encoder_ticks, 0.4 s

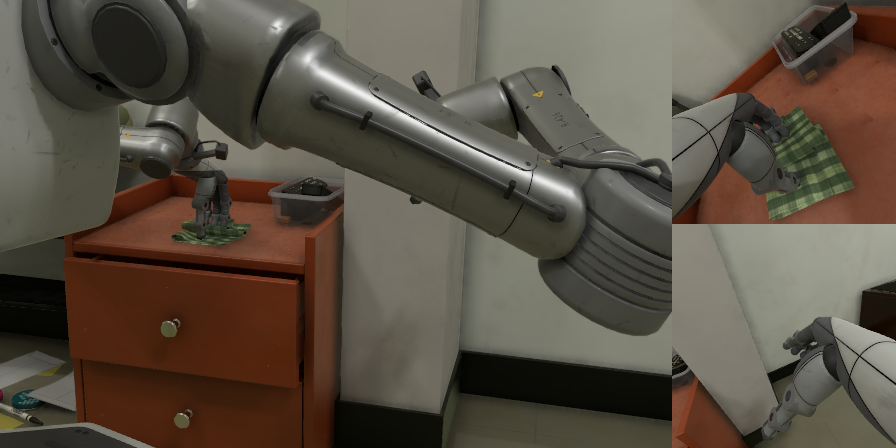R joints 19 64 -14 117 -133 46 -98, 611 -249 571, 37 65 -66, 91 -39 12, 104, tips 9 -10 133, 25 112 135, 7 113 135, -11 113 131. L joints 46 51 -63 106 26 -78 85, 677 246 416, 1 1 -100, -96 -29 -1, 54, tips 13 -16 134, 25 -86 136, 6 -86 136, -11 -87 131. Torso joints 295. Camera -393 -686 789, 82 51 -25, 53 -85 2
2260,2779,1886,3384,538,2571,931,104,9,-10,133,25,112,135,7,113,135,-11,113,131,2572,2623,1332,3256,2344,1162,3010,54,13,-16,134,25,-86,136,6,-86,136,-11,-87,131,295

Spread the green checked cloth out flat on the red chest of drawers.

2260,2779,1887,3385,539,2571,931,104,9,-10,133,25,112,135,7,113,135,-11,113,131,2571,2622,1331,3252,2345,1165,3009,104,9,10,132,25,-112,133,6,-114,134,-11,-104,131,294
